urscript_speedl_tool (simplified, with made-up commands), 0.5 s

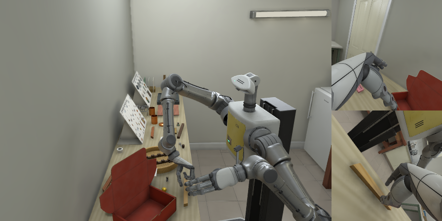R 90 900 1208, -3 87 -50, 100 0 -6, 19, tips 15 26 134, 16 76 135, 7 47 80, -11 44 71. L 104 640 872, -78 50 36, 55 28 79, 104, tips 9 10 133, 25 -112 135, 6 -113 135, -11 -113 131. Base. Camera 948, -1 37 93, 100 2 0

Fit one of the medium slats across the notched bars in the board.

right: speedl(in_tool([0.025, -0.003, 0.044, 0.00, 0.00, 0.00]), a=5)
right: rq_move(207)
right: set_thumb([0.000, 0.000, 0.000])
right: set_index([0.000, 0.000, 0.000])
right: set_middle([0.000, 0.000, 0.000])
right: set_ring([0.000, 0.000, 0.000])
left: speedl(in_tool([0.000, 0.000, 0.000, 0.00, 0.00, 0.00]), a=5)
left: rq_move(0)
left: set_thumb([0.000, 0.000, 0.000])
left: set_index([0.000, 0.000, 0.000])
left: set_middle([0.000, 0.000, 0.000])
left: set_ring([0.000, 0.000, 0.000])
set_base([0.000, 0.000, 0.000])
